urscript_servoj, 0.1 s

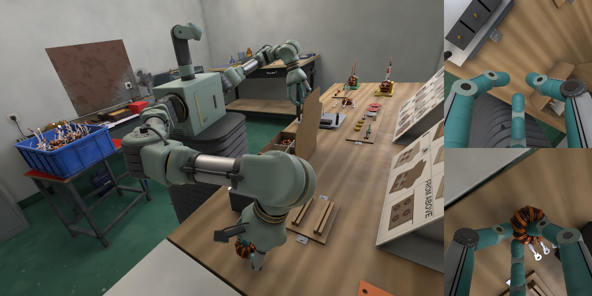R joints 97 52 -102 62 -123 131 31, 494 -454 48, -32 7 -94, -34 92 18, 16, tips 0 -15 145, 16 9 146, -13 7 145. L joints 125 68 -109 125 -106 89 4, 435 288 153, 29 -20 -93, 85 -39 35, 25, tips 0 20 147, 18 -10 146, -18 -10 147. Torso joints 257. Base. Camera 650 -725 472, -52 73 -46, 85 50 -16
servoj([1.7009, 0.9095, -1.7855, 1.0858, -2.1530, 2.2851, 0.5378]) # right
rq_move(226) # right
set_thumb([0.000, -0.015, 0.145]) # right
set_index([0.016, 0.009, 0.146]) # right
set_middle([-0.013, 0.007, 0.145]) # right
servoj([2.1736, 1.1955, -1.8966, 2.1755, -1.8450, 1.5476, 0.0769]) # left
rq_move(210) # left
set_thumb([0.000, 0.020, 0.147]) # left
set_index([0.018, -0.010, 0.146]) # left
set_middle([-0.018, -0.010, 0.147]) # left
set_torso([0.257])
set_base([0.000, 0.000, 0.0000])

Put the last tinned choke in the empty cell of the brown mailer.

servoj([1.7015, 0.9086, -1.7864, 1.0849, -2.1528, 2.2870, 0.5364]) # right
rq_move(252) # right
set_thumb([0.000, -0.002, 0.139]) # right
set_index([-0.004, -0.002, 0.134]) # right
set_middle([0.006, 0.003, 0.136]) # right
rq_move(209) # left
set_base([0.000, 0.000, 0.0002])
